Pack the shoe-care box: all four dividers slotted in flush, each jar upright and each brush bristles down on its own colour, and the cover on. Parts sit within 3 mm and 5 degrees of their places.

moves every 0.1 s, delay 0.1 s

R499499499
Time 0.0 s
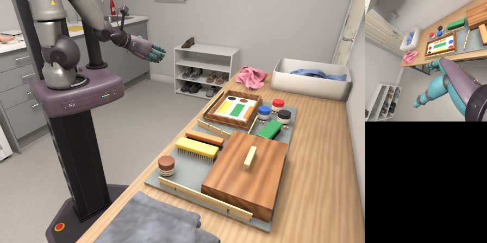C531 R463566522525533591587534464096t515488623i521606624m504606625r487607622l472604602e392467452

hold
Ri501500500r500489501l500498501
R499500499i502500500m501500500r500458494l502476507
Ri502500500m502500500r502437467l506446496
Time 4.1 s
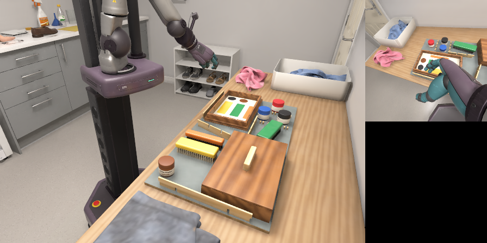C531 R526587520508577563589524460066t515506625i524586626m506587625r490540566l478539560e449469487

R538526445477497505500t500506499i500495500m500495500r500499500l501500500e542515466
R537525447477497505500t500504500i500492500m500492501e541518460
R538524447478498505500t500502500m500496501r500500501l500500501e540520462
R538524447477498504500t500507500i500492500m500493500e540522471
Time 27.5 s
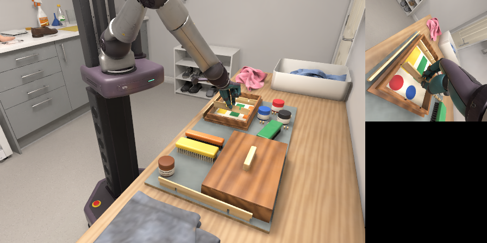C531 R549622488531595491544494590000t515539624i524554625m507554625r490543556l478542551e477508432

hold
R501502499
R499502500500500499500
R498502500
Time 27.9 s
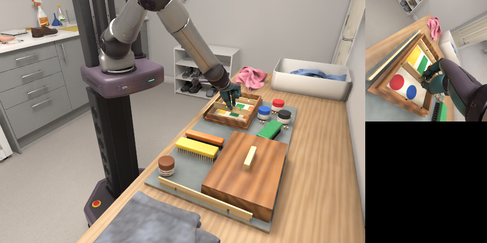C531 R550623488531595491544494590000t515539624i524554625m507554625r490543556l478542551e477509432

R497503501500500498500
R498505501499500497500
R498506500499500497500
R498505500t502513496m499492496
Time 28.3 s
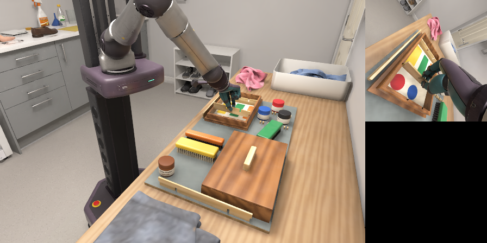C531 R550625488533594491544494590000t515539624i524554625m507554625r490543556l478542551e476514427

R498504500
hold
R499502501
R500501502
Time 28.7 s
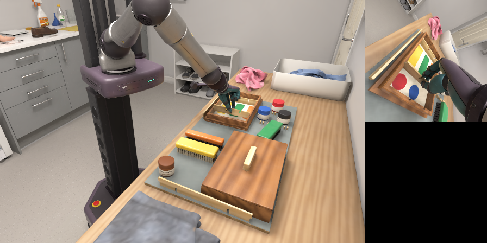C531 R550626488534593490544493590000t515539624i524554625m507554625r490543556l478542551e475516425

R500501503
R500500503
hold
R499500500
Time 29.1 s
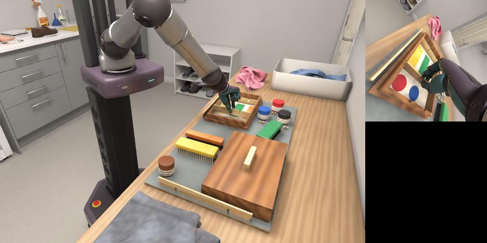C531 R550626489534593490543493590000t515539624i523554625m507554625r490543556l478542551e476517425

R498500499
R498500498t502514495i499494498
R498500499
R499500500
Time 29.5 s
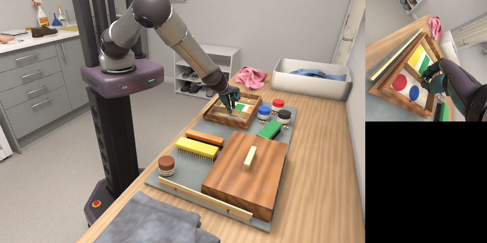C531 R550626489534593490543493590000t515539624i524554626m507554625r490543556l478542551e476517425

hold
hold
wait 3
R499501501498500501500
R499504501497500501500
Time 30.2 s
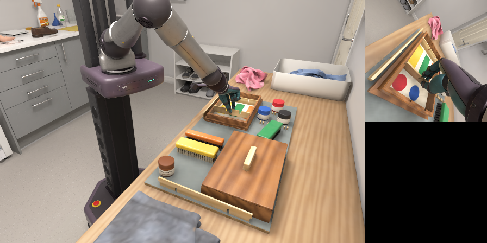C531 R550627489534594490543494590000t515539624i524554626m507554625r490543556l478542551e476517425

R499505501
R499506500498500501500
R499505500
R499504500500500501500
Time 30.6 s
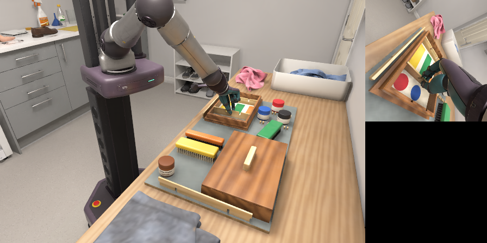C531 R550629489533594488543497590000t515539624i524554626m507554625r490543556l478542551e478518426

hold
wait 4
Rt501507498i499497499m499496498
Rt501500500i500499500m500499500
Rt500498500i500502500m500502500
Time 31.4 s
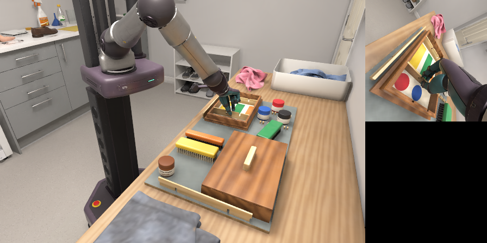C531 R550629489532594488543497590001t515538624i524555626m507554625r490543556l478542551e479518427

Rt500496500i500504500m500504500
Rt500495500i500507500m500507500r500499502l500499501
R499500500m500506500r500497503l501497503
Rt500498500i500503500m500503500r500499505l500499504
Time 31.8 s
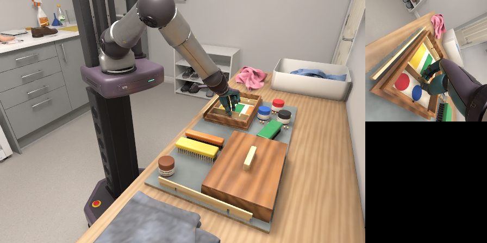C531 R550629489532594488544497590013t515533625i524561626m507560625r490542558l478541552e479518426

Rr500499503l500499503
Rr500500502l501499506
Rr500501504
Rr500501504
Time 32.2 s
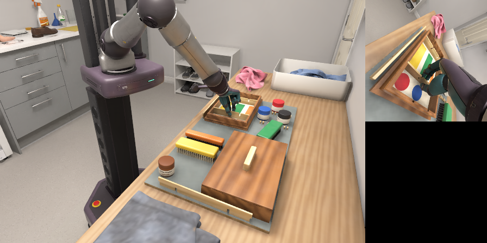C531 R550630489532594488544497590014t515533624i524561626m507561625r490541562l479539558e479518426

hold
Rr500499502
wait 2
R498486501500499500500r500499501
R497475502500497500500
